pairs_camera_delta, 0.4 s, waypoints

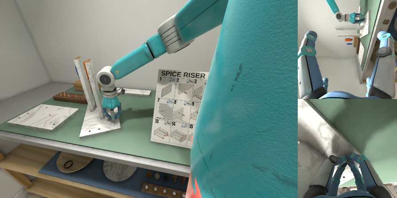R -178 90 560, -7 85 53, 31 52 -80, 0, tips 0 -5 121, 8 0 122, 0 8 122, -6 0 122. L -326 175 127, 2 -50 86, 69 63 35, 126, tips 0 86 115, 86 0 115, 0 -86 115, -86 0 115. Base. Head -59 30. Camera 398, 0 -87 -50

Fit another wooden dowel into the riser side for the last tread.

R: position x=+1 y=+2 z=-1 rotation rx=-0.1 ry=+0.1 rz=-0.3 thumb thumb_x=+0 thumb_y=-2 thumb_z=+0 index index_x=+1 index_y=+0 index_z=+1 middle middle_x=+0 middle_y=+1 middle_z=+1 ring ring_x=+0 ring_y=+0 ring_z=+0 | L: position x=-1 y=+0 z=+1 rotation rx=-0.1 ry=+0.0 rz=+0.0 grip=-1 thumb thumb_x=+0 thumb_y=+0 thumb_z=+0 index index_x=+0 index_y=+0 index_z=+0 middle middle_x=+0 middle_y=-1 middle_z=+0 ring ring_x=+0 ring_y=+0 ring_z=-1 | base forward=+0 left=+0 turn_left=+0.0
